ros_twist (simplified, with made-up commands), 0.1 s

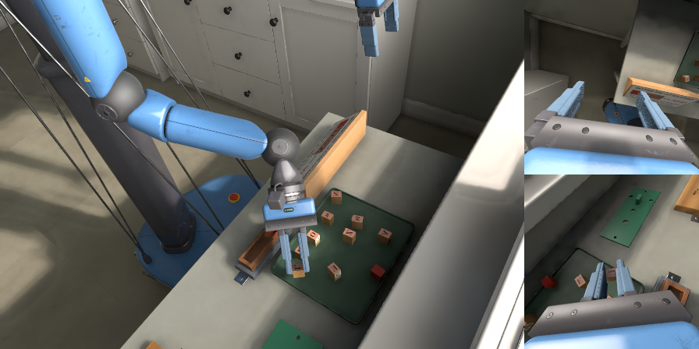R 355 -450 61, 5 -76 -64, -100 -6 0, 21. L 582 1 230, 14 -9 -99, -57 -82 -1, 94. Base. Camera 400 -796 737, -12 64 -75, 99 1 -16

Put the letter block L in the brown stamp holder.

right_twist: {linear: {x: -0.092, y: 0.032, z: 0.028}, angular: {x: 0.00, y: -0.02, z: -0.68}}
right_gripper: {position: 0.000}
left_twist: {linear: {x: 0.000, y: 0.000, z: 0.000}, angular: {x: 0.00, y: 0.00, z: 0.00}}
left_gripper: {position: 0.094}
cmd_vel: {linear: {x: 0.000, y: 0.000}, angular: {z: 0.00}}
